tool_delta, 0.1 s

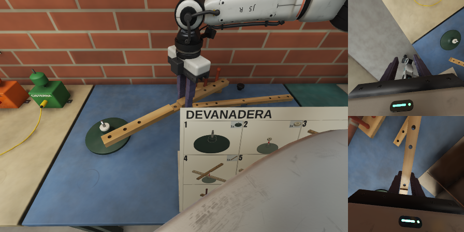R 37 359 392, 0 100 0, 56 0 -83, 29. L -443 163 17, 0 100 0, 45 0 89, 54. Base. Head -31 48. Camera 507, 0 74 67, 100 0 0

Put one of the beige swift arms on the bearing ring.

R462477499501499512471 L500500500 B500500500
